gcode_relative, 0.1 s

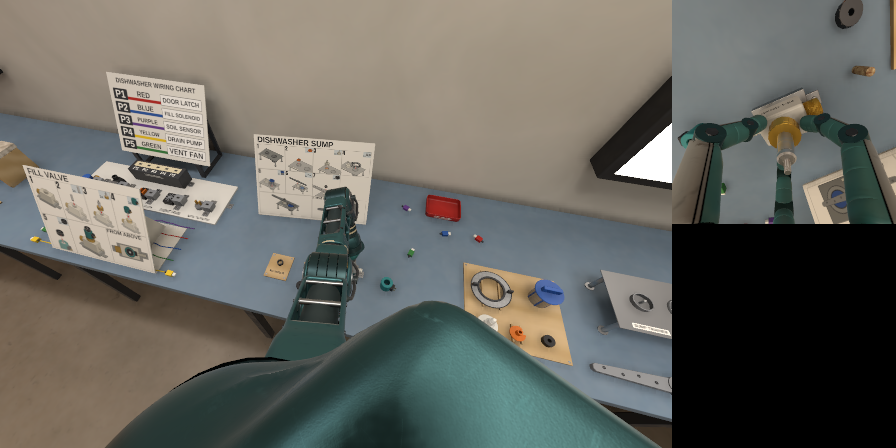R 330 -386 892, 5 -2 -100, 90 -44 5, 45, tips 0 -32 153, 26 15 152, -27 16 153. Base. Head -49 54. Camera 78 -55 1678, 38 -44 -81, -75 -66 0

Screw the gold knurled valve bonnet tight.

G91 G1 X-0.1 Y0.2 Z-0.4 A0.0 B0.1 C11.5 S46.0
